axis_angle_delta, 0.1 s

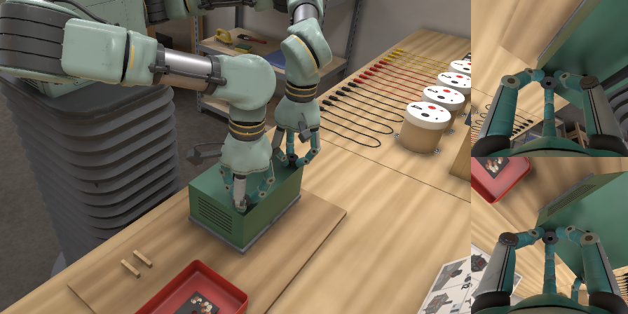R 556 -34 142, 0 0 -100, -44 90 0, 20, tips 0 -18 146, 17 10 146, -15 9 146. L 553 136 141, 0 0 -100, -34 -94 0, 20, tips 0 17 146, 16 -8 146, -16 -10 145. Base. Camera 869 -458 632, -50 63 -60, 77 63 2

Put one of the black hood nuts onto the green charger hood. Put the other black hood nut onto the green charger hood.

right position: -0.1 -0.1 0.0; rotation: 0.00 0.02 -1.00 35.2; gripper: 0.6; thumb: 0.1 1.4 -0.6; index: -2.0 -1.2 -1.2; middle: 2.2 -0.9 -1.2
left position: 0.0 0.1 0.0; rotation: 0.01 0.00 -1.00 35.5; gripper: 0.5; thumb: 0.0 -1.5 -0.7; index: -1.9 0.7 -1.0; middle: 2.1 1.0 -1.3
base: 0.0 0.0 0.0
